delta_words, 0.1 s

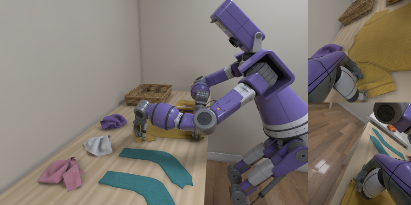R 233 518 1000, 0 100 0, -36 0 -93, 0, tips 16 47 119, 21 58 124, 4 57 122, -12 59 122. L -78 516 1011, 0 100 0, 30 0 -96, 29, tips 15 -23 125, 21 -66 125, 4 -68 125, -12 -66 122. Base. Camera 1333, -1 30 95, 100 3 0

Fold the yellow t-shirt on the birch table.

R away 3 tipaway 0t504522487i498481492m501494499r500497500 L left 1 down 3 away 4 tipaway 0 close 9t500494500i500505500m500504501r500505500 B500500500
